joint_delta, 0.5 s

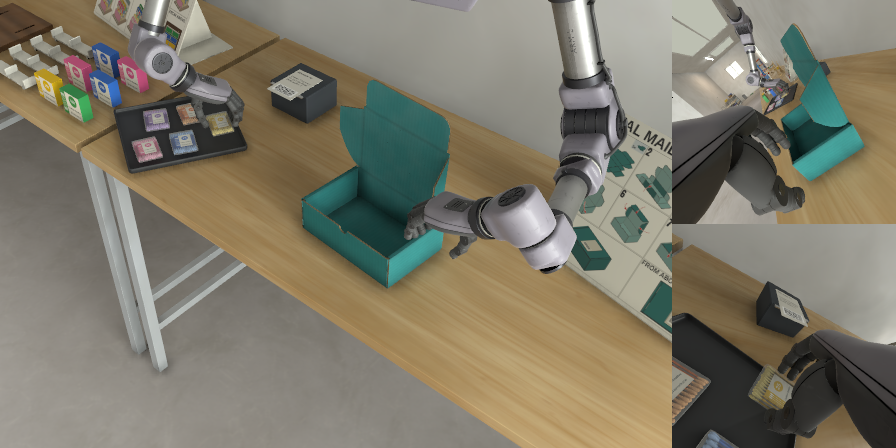R joints -56 59 83 -88 68 17, -15 -456 878, -5 4 -100, -71 70 7, 47, tips 15 16 124, 23 78 125, 5 78 125, -13 77 121, -34 74 109. L joints -8 21 99 -109 105 79, 265 164 987, -10 -24 -97, 35 90 -26, 52, tips 15 -13 124, 23 -80 126, 5 -80 125, -14 -81 122, -35 -81 109. Torso joints 626. Base. Camera 1239 416 1915, -67 -31 -67, -42 91 0

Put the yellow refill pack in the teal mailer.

R534489631524598666484t501508499i500494499m500496499r500498500l500498500 L500500501500500500500t500500500i500499500m500500500r500500500l500501500 B500500500
